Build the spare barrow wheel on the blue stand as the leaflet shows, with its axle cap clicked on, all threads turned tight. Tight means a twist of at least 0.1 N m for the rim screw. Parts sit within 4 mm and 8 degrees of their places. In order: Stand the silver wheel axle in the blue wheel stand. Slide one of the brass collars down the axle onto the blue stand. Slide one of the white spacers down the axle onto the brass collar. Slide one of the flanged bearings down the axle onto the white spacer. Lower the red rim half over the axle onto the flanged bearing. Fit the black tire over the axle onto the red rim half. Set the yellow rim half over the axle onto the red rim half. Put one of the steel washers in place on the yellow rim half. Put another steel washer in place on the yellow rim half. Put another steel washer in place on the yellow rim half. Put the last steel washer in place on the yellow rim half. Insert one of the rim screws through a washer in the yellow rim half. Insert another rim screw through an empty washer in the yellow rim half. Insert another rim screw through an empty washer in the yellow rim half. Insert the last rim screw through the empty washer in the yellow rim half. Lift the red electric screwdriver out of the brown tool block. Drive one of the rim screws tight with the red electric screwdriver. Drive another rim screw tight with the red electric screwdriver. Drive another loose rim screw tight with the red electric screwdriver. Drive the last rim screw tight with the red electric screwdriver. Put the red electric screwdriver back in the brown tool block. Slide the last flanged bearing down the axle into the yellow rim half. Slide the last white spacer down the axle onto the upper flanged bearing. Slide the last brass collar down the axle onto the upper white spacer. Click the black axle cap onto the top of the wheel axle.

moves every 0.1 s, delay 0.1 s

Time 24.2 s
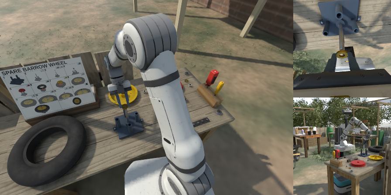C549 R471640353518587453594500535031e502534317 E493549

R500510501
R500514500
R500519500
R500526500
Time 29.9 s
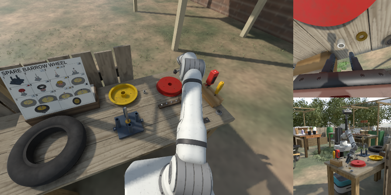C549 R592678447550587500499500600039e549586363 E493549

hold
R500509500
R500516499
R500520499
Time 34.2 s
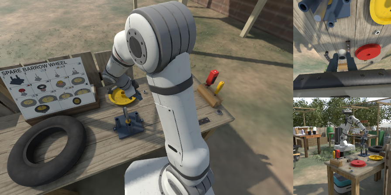C549 R489639367548586516469500595022e506526304 E493549

R457496469500497501500
R468500477499497501500
R479502486
R490503493
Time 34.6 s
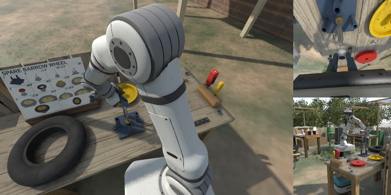C549 R473637355547587518465500594022e500526298 E493549

R497501498
hold
hold
R499504501
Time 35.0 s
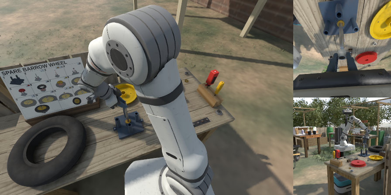C549 R471638353547587518465500594022e499526297 E493549

R500508502
R500510502
R500511501
R500513500
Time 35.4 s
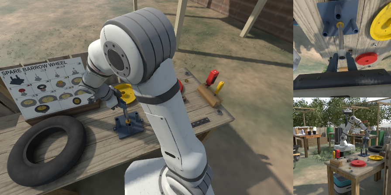C549 R471641354547587517465500594022e498527299 E493549

R500517500
R500525500
R500532500
R500534500
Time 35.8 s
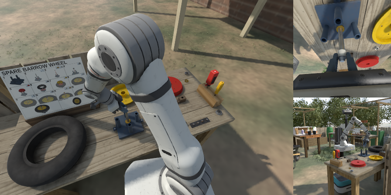C549 R471651354547587517465500594022e494530302 E493549

R500534500
R500534500
R499534500
R499531500
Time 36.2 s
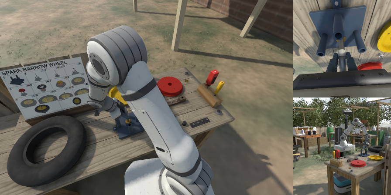C549 R472666354547587517465500594022e486537308 E493549

R500526500
R500519500
R500512500
R499506500
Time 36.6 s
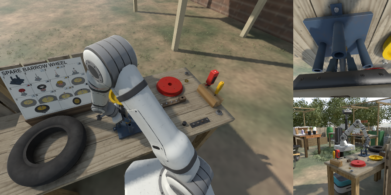C549 R472676354547587517465500594022e480543313 E493549

hold
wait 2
R500499500500500500510
hold
hold
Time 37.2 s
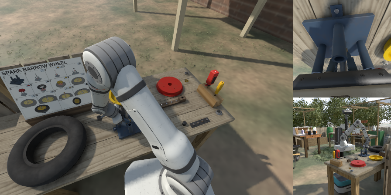C549 R472677353547587517465500594022e479545314 E493549

hold
hold
hold
R500495500
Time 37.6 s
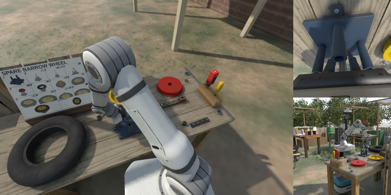C549 R471677354547587517465500594032e479544314 E493549

R500487500
R500475500
R500463500
R501454499
